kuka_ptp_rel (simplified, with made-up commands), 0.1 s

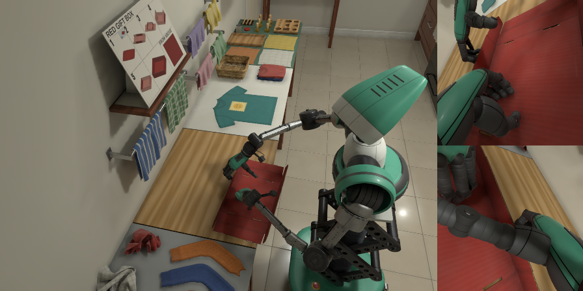R joints 55 34 -59 92 49 -59 11, 558 -67 29, 0 -1 -100, 79 61 0, 69, tips 122 1 31, 22 85 106, 4 84 111, -13 78 106, -32 97 106. L joints 26 28 -27 104 54 -74 -30, 475 88 16, 1 -2 -100, -47 88 -3, 35, tips 16 -29 122, 22 -77 124, 4 -80 124, -13 -83 122, -27 -85 110. Torso joints 254. Base. Camera 289 1028 1303, 23 -70 -68, -96 -26 -6

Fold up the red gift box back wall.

R: PTP_REL {A1 -0.09, A2 0.11, A3 0.01, A4 0.22, A5 -0.07, A6 -0.02, A7 0.11}
R: GRIP(65.6)
L: GRIP(53.4)
L: SET_thumb({thumb_x 0.0, thumb_y 1.5, thumb_z 0.4})
